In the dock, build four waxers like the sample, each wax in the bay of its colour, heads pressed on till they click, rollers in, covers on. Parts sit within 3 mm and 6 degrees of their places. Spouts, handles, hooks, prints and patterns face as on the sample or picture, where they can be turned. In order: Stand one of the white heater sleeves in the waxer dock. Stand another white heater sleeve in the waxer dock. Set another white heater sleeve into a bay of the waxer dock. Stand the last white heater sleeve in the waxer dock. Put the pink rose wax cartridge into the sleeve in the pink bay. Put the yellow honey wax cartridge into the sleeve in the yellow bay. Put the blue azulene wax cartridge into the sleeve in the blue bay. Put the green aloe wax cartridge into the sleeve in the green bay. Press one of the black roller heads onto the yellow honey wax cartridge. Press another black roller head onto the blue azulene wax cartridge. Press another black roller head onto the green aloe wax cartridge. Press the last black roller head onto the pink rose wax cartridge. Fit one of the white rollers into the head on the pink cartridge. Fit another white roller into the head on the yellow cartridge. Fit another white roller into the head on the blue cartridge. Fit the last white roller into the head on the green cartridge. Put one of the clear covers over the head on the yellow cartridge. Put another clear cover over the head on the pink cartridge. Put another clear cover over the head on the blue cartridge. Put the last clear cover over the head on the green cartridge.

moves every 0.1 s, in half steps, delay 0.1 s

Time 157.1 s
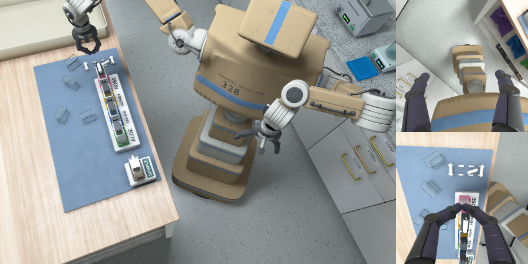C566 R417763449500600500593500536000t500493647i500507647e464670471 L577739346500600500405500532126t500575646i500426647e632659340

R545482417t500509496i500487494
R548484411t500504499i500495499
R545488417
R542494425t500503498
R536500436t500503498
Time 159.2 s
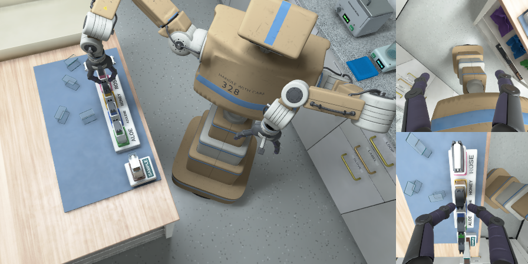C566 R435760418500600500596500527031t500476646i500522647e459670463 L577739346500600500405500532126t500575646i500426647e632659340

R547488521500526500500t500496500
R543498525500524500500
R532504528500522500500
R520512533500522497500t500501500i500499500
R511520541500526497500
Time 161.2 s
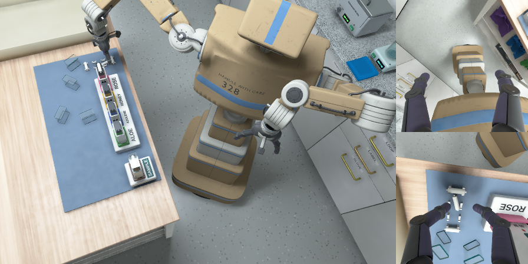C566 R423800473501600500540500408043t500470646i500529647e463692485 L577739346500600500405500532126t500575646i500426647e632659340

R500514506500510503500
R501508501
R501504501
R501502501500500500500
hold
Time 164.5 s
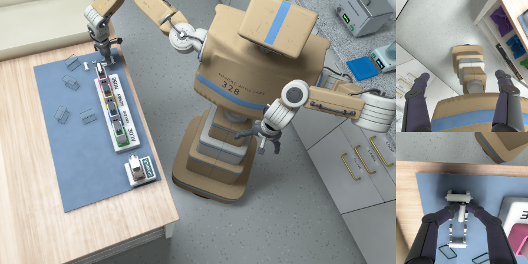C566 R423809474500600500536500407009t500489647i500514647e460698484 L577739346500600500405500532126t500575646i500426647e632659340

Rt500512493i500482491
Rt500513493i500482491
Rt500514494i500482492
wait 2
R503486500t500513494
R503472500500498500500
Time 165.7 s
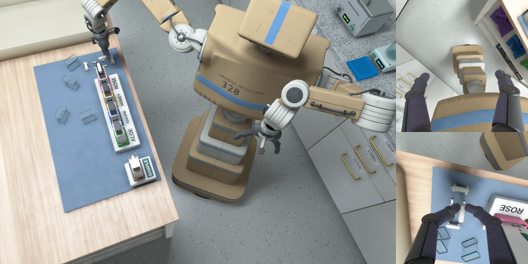C566 R423791473499600500558501418007t500490646i500513646e466686485 L577739346500600500405500532126t500575646i500426647e632659340

R503426497499458499500
R503438492500466500500
R505444485500470500500
R508448479500470500500
R508450473500470500500
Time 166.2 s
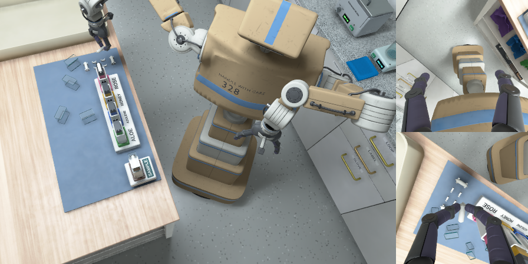C566 R423775470500600500581500441007t500490646i500513646e470675482 L577739346500600500405500532126t500575646i500426647e632659340

R508454465499468499500
R510458461499468499500
R511464456500468500500
R511468451500468500500
R513474444499466499500
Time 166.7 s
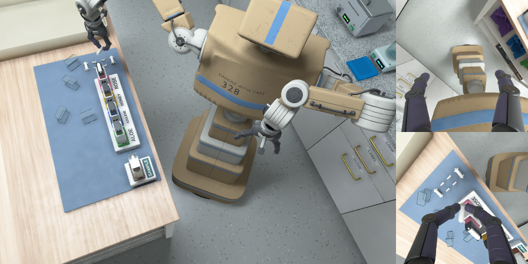C566 R425765459500600501594500467007t500490646i500513646e472668477 L577739346500600500405500532126t500575646i500426647e632659340

R515476437499462499500
R517478424499456501500e483504485
R517480413499450501500e475510482
R518484409499448499500
R520488410499450499500
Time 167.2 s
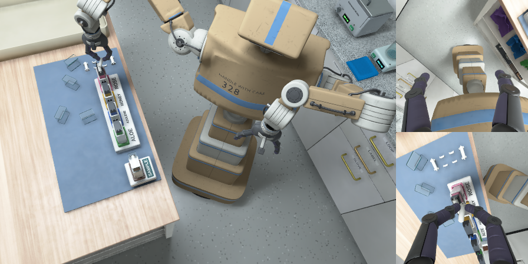C566 R428760438500600501600500508007t500490646i500513646e467667471 L577739346500600500405500532126t500575646i500426647e632659340

R518494420500456500500
R515500434499462501500
R511506451497468500500
R510512464499476499500
R506514480499484499500
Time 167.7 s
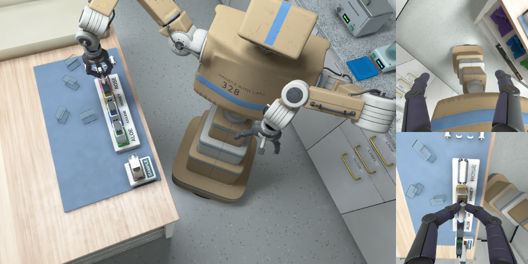C566 R431761422500600501592500540007t500490646i500513646e461667462 L577739346500600500405500532126t500575646i500426647e632659340

R505514490497490500500
R503508497499496501500
R504504502
hold
R501498501
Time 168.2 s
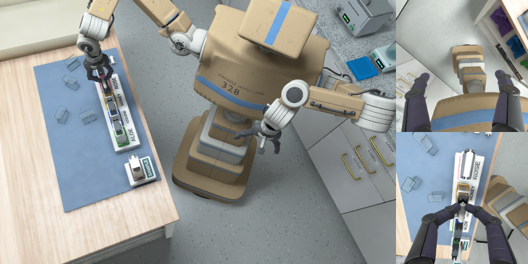C566 R431764420500600500590500544007t500490646i500513646e459668462 L577739346500600500405500532126t500575646i500426647e632659340

R501498501
hold
hold
R504502502
R504510502500502500500
R503514503500504500500
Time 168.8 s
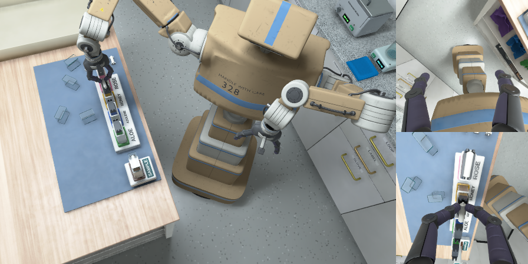C566 R431765420500600500590500544007t500490646i500513646e459669462 L577739346500600500405500532126t500575646i500426647e632659340

R501512501
R503510500
R504510502
R503508503
R503504503
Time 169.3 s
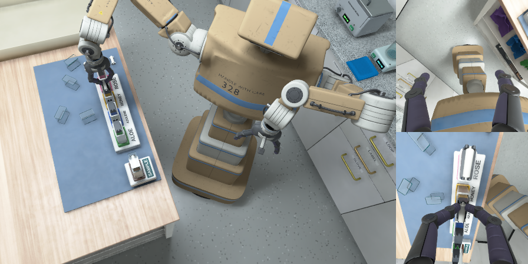C566 R431769420500600500591500542007t500490646i500513646e457671461 L577739346500600500405500532126t500575646i500426647e632659340

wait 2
Rt500507497i500491496
R501496501t500501500i500499500
Rt500498500i500502500
R504494502t500499500i500501500
R504484502t500497500i500502500
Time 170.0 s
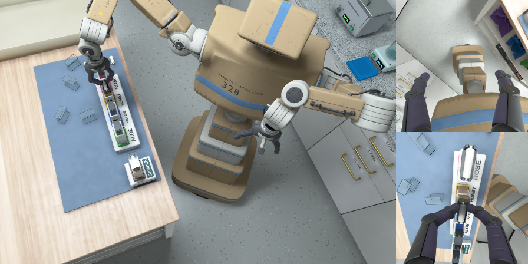C566 R431769420500600500591500542010t500488646i500515646e457671461 L577739346500600500405500532126t500575646i500426647e632659340

R503472503t500494500i500504500
R497462506499500501500t500492500i500506500
R493458510499502501500i500503500
R482466516
R475478523499502501500
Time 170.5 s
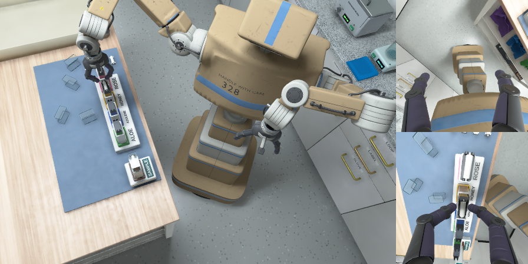C566 R430761421499600499591501541023t500480646i500520646e461667463 L577739346500600500405500532126t500575646i500426647e632659340

R466494531498504504500
R455506540498504504500
R443520551498504504500
R436530555498504504500
R436534557500506506500
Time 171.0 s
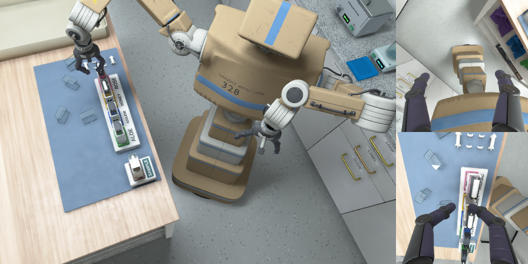C566 R419762430498600498592503539024t500479646i500520646e461669465 L577739346500600500405500532126t500575646i500426647e632659340

R440536559500506506500
R450536558498504507500
R459534558498504507500
R467534558500504506500
R473536559500504506500
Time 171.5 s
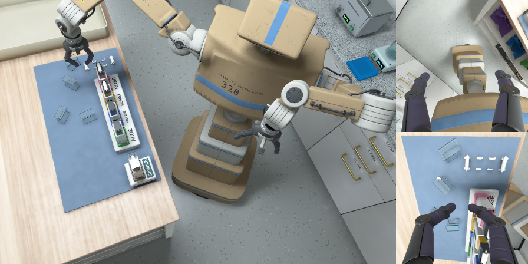C566 R403773447493600497594508535024t500479646i500519646e456678467 L577739346500600500405500532126t500575646i500426647e633659340

R481542559500504506500
R488542558498504504500
R493544551498504504500
R494546544500504506500
R496552534500504506500
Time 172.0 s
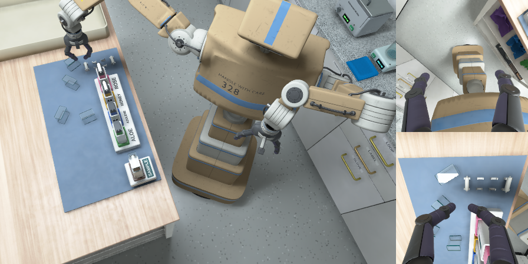C566 R399785461490599496594511531024t500479646i500519646e454685471 L577739346500600500405500532126t500575646i500426647e633659340

R498554527500504503500
R499552517500504503500
R501544510
R503530506500502503500
R503516503
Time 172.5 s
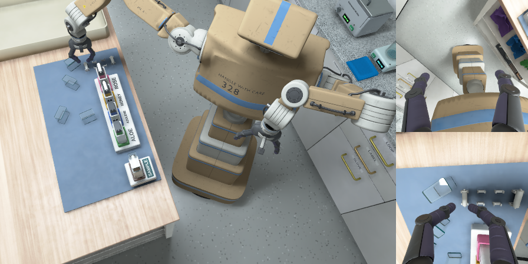C566 R398799466488599496595513529024t500479646i500519646e451693472 L577739346500600500405500532126t500575646i500426647e633659340

R503508500
R503506500
hold
hold
hold
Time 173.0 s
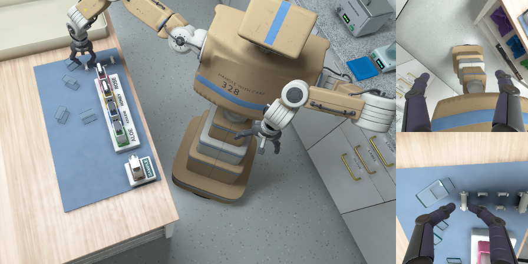C566 R398802466487599496595513528024t500479646i500519646e451694471 L577739346500600500405500532126t500575646i500426647e632659340

R504504502500496503500
R504512502500490503500t500501500
R504520502500488500500t500505498i500494498
R503522503500490500500t500505500i500496500
R503518503500494500500t500504500i500496500
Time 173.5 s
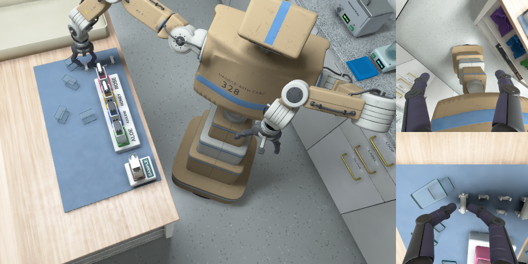C566 R398806466487599495593514535016t500483645i500516646e450697471 L577739346500600500405500532126t500575646i500426647e632659340

R503510503t500503501i500497501
R503504500t500504500i500496500
Rt500504500i500496500
Rt500501500i500500501
Rt500504498i500493497
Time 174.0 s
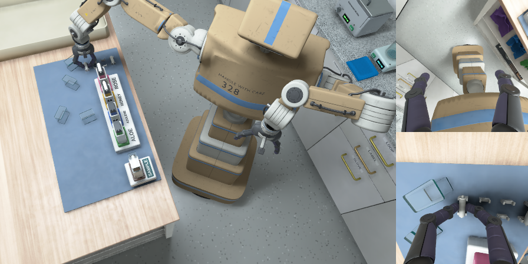C566 R398808466487599495592514536011t500487646i500514647e449698470 L577739346500600500405500532126t500575646i500426647e632659340

Rt500509496i500486494
Rt500512495i500481491
hold
R503496500t500512495i500482492
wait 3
R503486500
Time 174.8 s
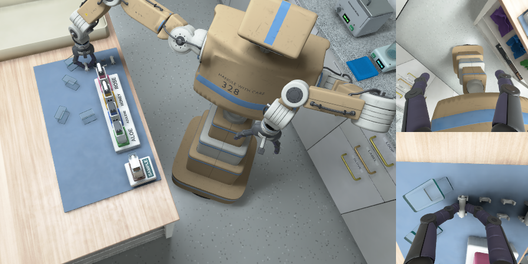C566 R398808466487599495592514536007t500488645i500512646e449698470 L577739346500600500405500532126t500575646i500426647e632659340

R503472500
R504454499
R504442499
R506438492500500497500
R506438486
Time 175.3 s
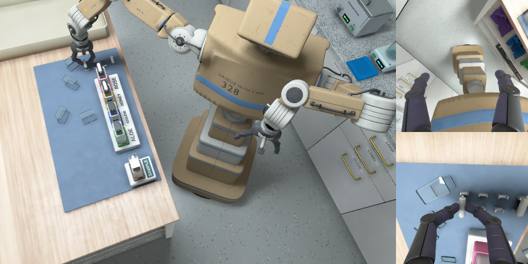C566 R398799465487599495592514536007t500488645i500512646e452691472 L577739346500600500405500532126t500575646i500426647e632659340

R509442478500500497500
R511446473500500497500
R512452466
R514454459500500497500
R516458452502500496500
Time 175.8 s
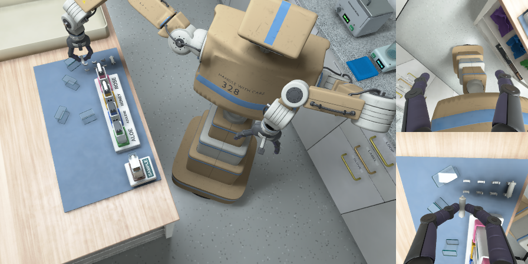C566 R400785458489599496593512536007t500488645i500512646e455682470 L577739346500600500405500532126t500575646i500426647e632659340

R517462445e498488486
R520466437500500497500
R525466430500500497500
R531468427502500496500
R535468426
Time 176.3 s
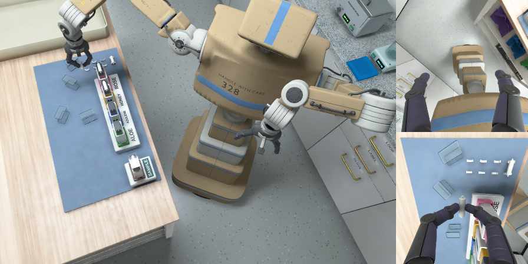C566 R405776442491600497593509536007t500488645i500512646e455678466 L577739346500600500405500532126t500575646i500426647e632659340

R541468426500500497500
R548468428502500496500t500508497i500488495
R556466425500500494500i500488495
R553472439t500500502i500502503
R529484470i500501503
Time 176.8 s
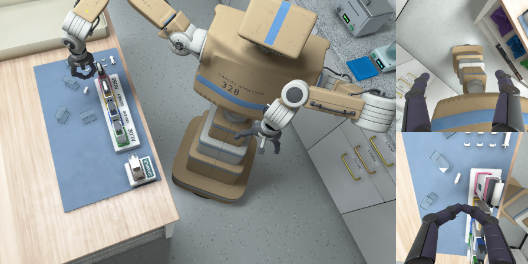C566 R416768422494600498593506536000t500493644i500505644e454675460 L577739346500600500405500532126t500575646i500426647e632659340

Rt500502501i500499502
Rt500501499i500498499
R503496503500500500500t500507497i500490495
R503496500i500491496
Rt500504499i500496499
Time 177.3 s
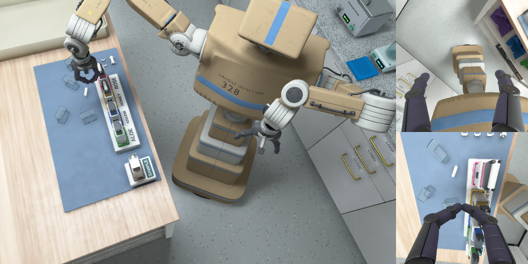C566 R418767420495600498593505536000t500493645i500506646e454674460 L577739346500600500405500532126t500575646i500426647e632659340

hold
hold
R503498503i500495498
R496504507500502500500t500501499i500497498
R485512514500506500500t500494500i500505500
R472526520500512500500t500488500i500512500
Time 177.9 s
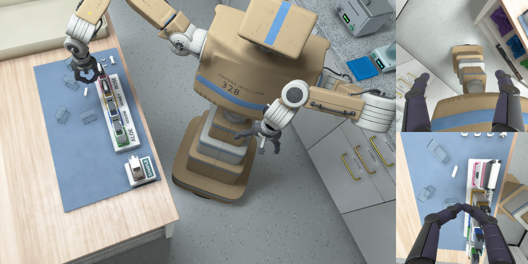C566 R417768420495600498594505535000t500493646i500507646e453676460 L577739346500600500405500532126t500575646i500426647e632659340

R462540524500516497500t500488500i500513500
R460550527500518497500
R464554526501518499500
R470560523501520499500
R472568520500520500500
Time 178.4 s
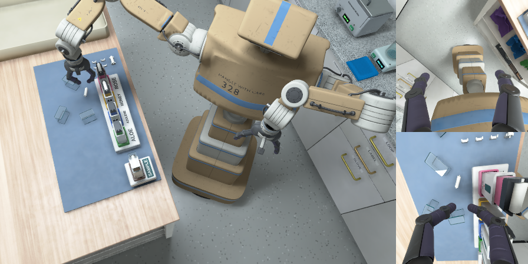C566 R407781426498600499598502520023t500480646i500519646e447686457 L577739346500600500405500532126t500575646i500426647e632659340

R478568515500518500500
R484568512500518500500
R493558507500516500500
R498546504500512500500
R501532501500510500500
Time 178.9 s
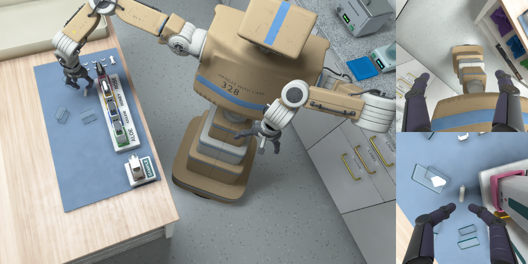C566 R402799429499600500600501505024t500480646i500520646e442699455 L577739346500600500405500532126t500575646i500426647e633659340

R503518503500506500500
R503508503
R503506500
hold
hold
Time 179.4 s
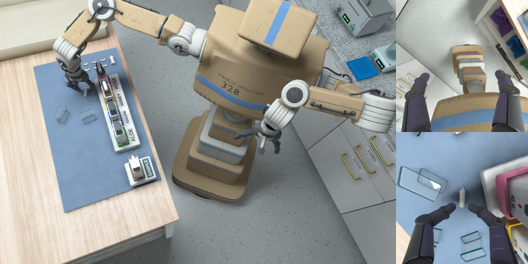C566 R402804429500600500600500501024t500480646i500520646e441702454 L577739346500600500405500532126t500575646i500426647e633659340

hold
hold
hold
R504494504
hold
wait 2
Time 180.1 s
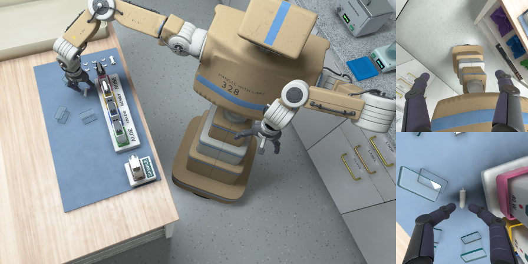C566 R402803430500600500600500501024t500480646i500520646e441702454 L577739346500600500405500532126t500575646i500426647e632659340

R504504502
R506512503
R506520503500502500500t500503499i500495499
R506522503t500504500i500496500
R504518502
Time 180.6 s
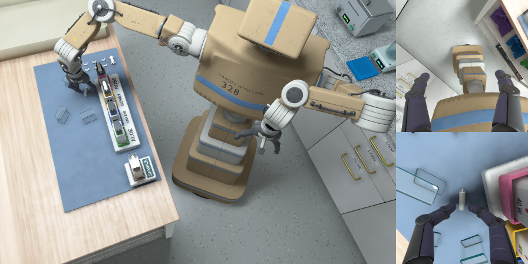C566 R402808430500600500600500500019t500482645i500517646e441705454 L577739346500600500405500532126t500575646i500426647e632659340

R503510503t500503501i500497501
Rt500504501i500496501
Rt500505500i500496500
Rt500506500i500495500
Rt500506500i500494500
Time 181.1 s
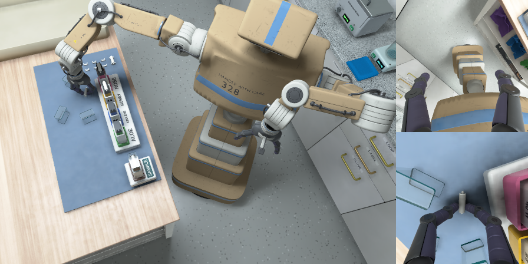C566 R402809430500600500600500500010t500487647i500513647e441706454 L577739346500600500405500532126t500575646i500426647e632659340

Rt500504498i500494498
R506500503t500509496i500487494
Rt500513493i500481490
hold
Rt500514494i500481491
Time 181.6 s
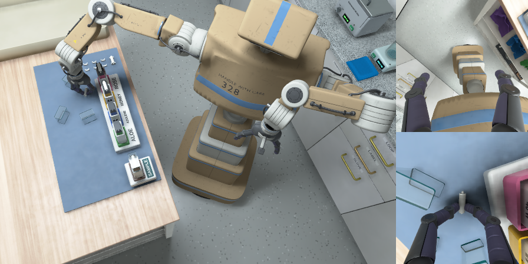C566 R402809430500600500600500500007t500488646i500511646e441706454 L577739346500600500405500532126t500575646i500426647e632659340

R504498502
hold
R504496502
R504488502
R504478502
R504466502
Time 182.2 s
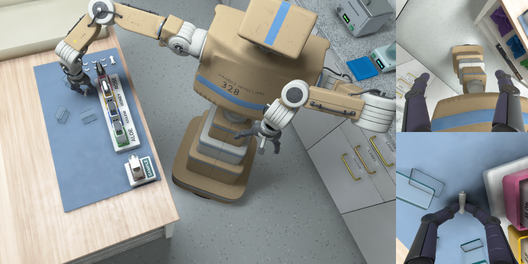C566 R402808430500600500600500500006t500488646i500511646e441705454 L577739346500600500405500532126t500575646i500426647e632659340

R506460503
R503464503
R503476503
hold
hold
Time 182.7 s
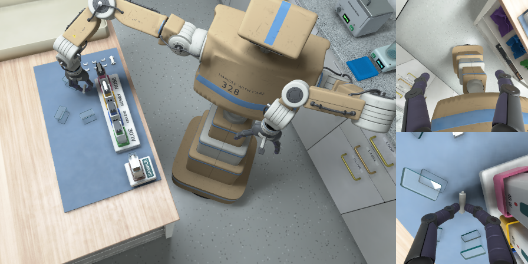C566 R402801430500600500600500500006t500488646i500511646e442700455 L577739346500600500405500532126t500575646i500426647e632659340

hold
R506488495500498500500
R510476485500496500500
R517460468500492500500
R523448454500490500500
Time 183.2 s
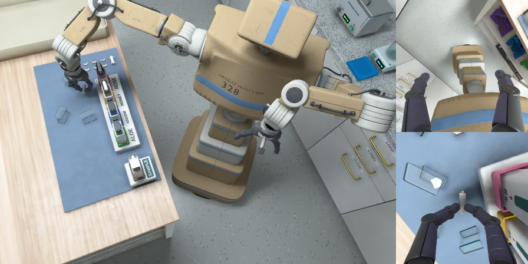C566 R403797426500600500600500503006t500488646i500511646e442698454 L577739346500600500405500532126t500575646i500426647e633659340

R529438446500488500500
R533434444500486500500
R536434447500486500500
R541438453499488499500e505468482
R547442456499488499500e511454479
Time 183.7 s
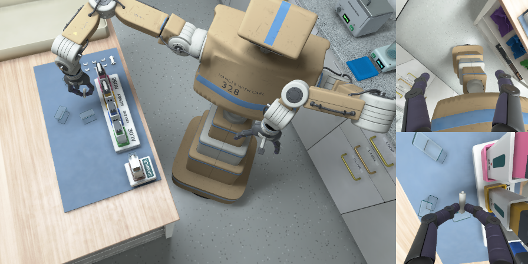C566 R411782412499600500599501514006t500488646i500511646e443691451 L577739346500600500405500532126t500575646i500426647e632659340

R557444458499486499500
R565442461500486500500e516450482
R569442463499486499500e520446484
R575444466500486497500
R576450467500486497500
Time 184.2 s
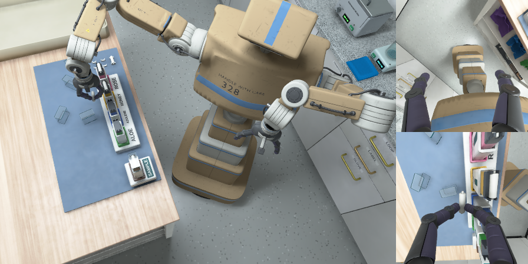C566 R425769402499600500597501526006t500488646i500511646e447680448 L577739346500600500405500532126t500575646i500426647e632659340

R570458470499488499500
R562468475499490499500
R550484480500492497500
R537496487500494497500
R523506492499496499500
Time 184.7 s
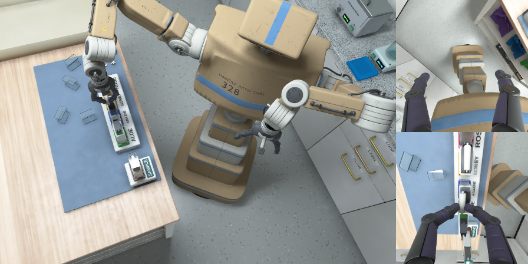C566 R441762394500600500594500535006t500488646i500511646e450673445 L577739346500600500405500532126t500575646i500426647e632659340

R513508496
R506508500
R503506503
hold
hold
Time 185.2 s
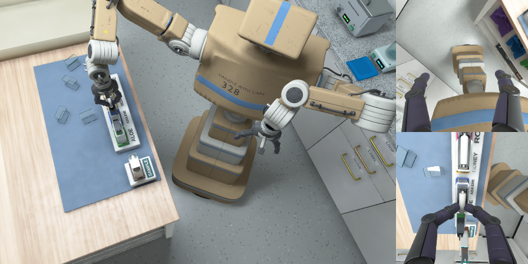C566 R442764394500600500593500536006t500488646i500511646e449674445 L577739346500600500405500532126t500575646i500426647e632659340

hold
R503502500501498501500
R503510500
R501512501501498501500
R503512503
R504510502
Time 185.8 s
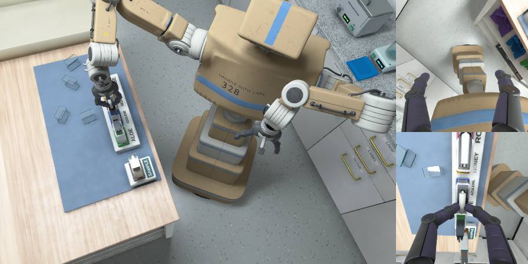C566 R442767394500600501593500537006t500488646i500511646e448675443 L577739346500600500405500532126t500575646i500426647e632659340

R504510502
R503506503
R503504503
hold
hold
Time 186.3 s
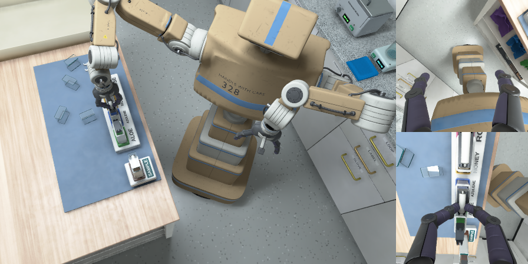C566 R442769394500600501593500537007t500488646i500511646e448676443 L577739346500600500405500532126t500575646i500426647e632659340

R501496501t500510496i500485494
Rt500504499i500495498
Rt500499500i500501500
Rt500497500i500503500
R504496502t500495500i500504500
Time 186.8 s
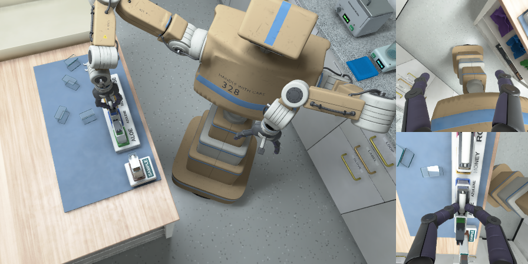C566 R442769394500600501593500537010t500487646i500513647e448676443 L577739346500600500405500532126t500575646i500426647e632659340

R504494502t500498500i500501500
R503484503t500494500i500505500
R503474503
R503464506
R501458513
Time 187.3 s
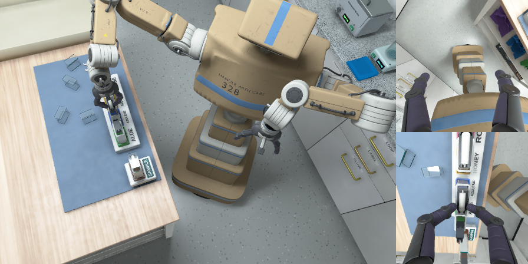C566 R442766394500600501593500537022t500480646i500518647e449674444 L577739346500600500405500532126t500575646i500426647e632659340

R498460524
R496468537e519482532
R493478551e524480540
R491488563e521492552
R486498582e519504564
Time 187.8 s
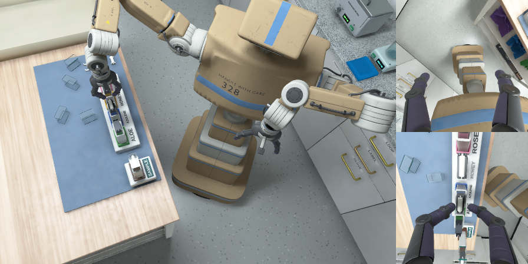C566 R441758401500600500593500537024t500479646i500519647e453671451 L577739346500600500405500532126t500575646i500426647e632659340

R486506596
R482510607
R482512610
R481514611
R482514610e541508558
